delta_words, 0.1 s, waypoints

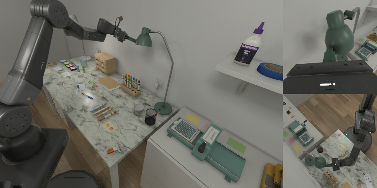R -24 280 988, 90 40 14, 19 -9 -98, 0. Camera 774, 4 60 80, 100 -7 0

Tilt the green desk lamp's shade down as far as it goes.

R right 14 down 16 near 8 tipnear 1 tipright 2
